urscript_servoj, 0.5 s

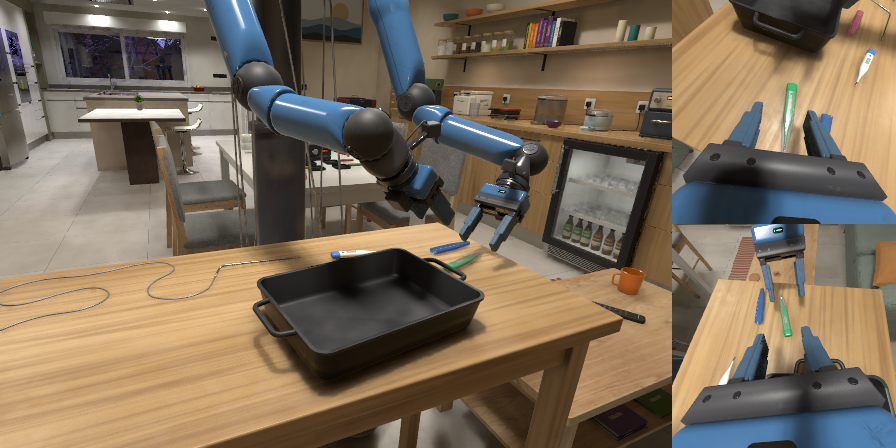R joints -14 27 60 48 -84 85, 550 71 133, -12 74 -67, 97 22 7, 48. L joints 21 17 61 48 -86 77, 536 213 56, 19 -72 -67, -97 -26 0, 58. Torso joints 830. Base. Camera 1087 -399 352, -84 42 -34, 44 90 3
servoj([-0.2426, 0.4669, 1.0455, 0.8445, -1.4719, 1.4912]) # right
rq_move(125) # right
servoj([0.3653, 0.2909, 1.0690, 0.8373, -1.5079, 1.3457]) # left
rq_move(98) # left
set_torso([0.830])
set_base([0.000, 0.000, 0.0000])

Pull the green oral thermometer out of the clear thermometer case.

servoj([-0.2761, 0.5117, 0.9498, 0.8766, -1.4133, 1.5596]) # right
set_base([0.000, 0.000, 0.0001])
